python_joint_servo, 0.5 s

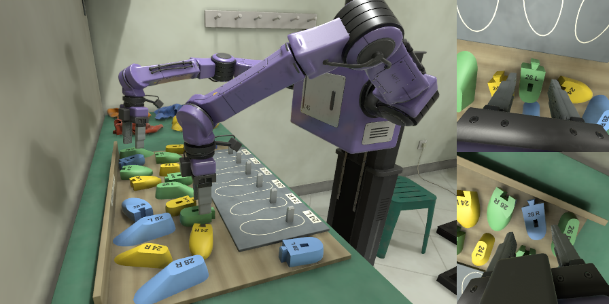R joints 98 19 72 41 -44 -91 16, 703 -200 918, 13 9 -99, 53 -85 -1, 61. L joints 126 20 34 87 -28 -68 53, 558 173 885, 0 0 -100, 4 100 0, 54. Torso joints 696. Base. Camera 683 731 1249, -30 -87 -38, -95 32 1
right.servo_j([1.712, 0.324, 1.249, 0.721, -0.762, -1.593, 0.274])
right.gripper.move(0.061)
left.servo_j([2.200, 0.353, 0.589, 1.525, -0.496, -1.184, 0.929])
left.gripper.move(0.054)
torso.move(0.696)
base.move(0.000, 0.000, 0.000)

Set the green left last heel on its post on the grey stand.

right.servo_j([1.671, 0.254, 1.261, 0.581, -0.763, -1.580, 0.184])
left.servo_j([2.197, 0.353, 0.588, 1.526, -0.499, -1.179, 0.928])
